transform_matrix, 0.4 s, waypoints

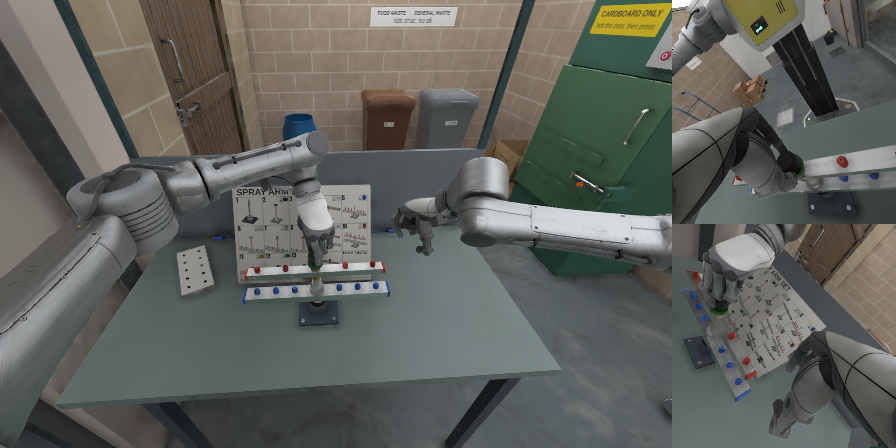R 627 -212 243, 1 1 -100, 88 47 1, 29, tips 15 19 122, 17 81 123, 7 47 80, -11 43 71. L 634 14 211, 0 0 -100, 92 38 0, 17, tips 15 -27 134, 16 -73 135, 7 -48 68, -11 -47 60. Base. Head -4 37. Camera 144 -9 673, 80 -5 -60, -6 -100 0
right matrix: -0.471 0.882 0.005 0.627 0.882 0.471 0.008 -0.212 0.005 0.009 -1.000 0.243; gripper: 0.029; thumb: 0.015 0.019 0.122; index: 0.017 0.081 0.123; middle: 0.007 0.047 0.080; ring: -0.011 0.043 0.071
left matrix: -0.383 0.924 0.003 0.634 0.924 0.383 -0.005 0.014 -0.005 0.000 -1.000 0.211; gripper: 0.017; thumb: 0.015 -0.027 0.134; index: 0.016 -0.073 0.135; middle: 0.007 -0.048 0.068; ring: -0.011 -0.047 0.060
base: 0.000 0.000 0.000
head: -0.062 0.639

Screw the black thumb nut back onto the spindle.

right matrix: -0.471 0.882 0.006 0.626 0.882 0.471 0.007 -0.211 0.003 0.008 -1.000 0.243; middle: 0.007 0.047 0.079
left matrix: -0.374 0.927 0.001 0.634 0.927 0.374 0.003 0.014 0.003 0.002 -1.000 0.211; gripper: 0.020; thumb: 0.015 -0.026 0.134; index: 0.017 -0.076 0.136
base: -0.001 -0.001 -0.001
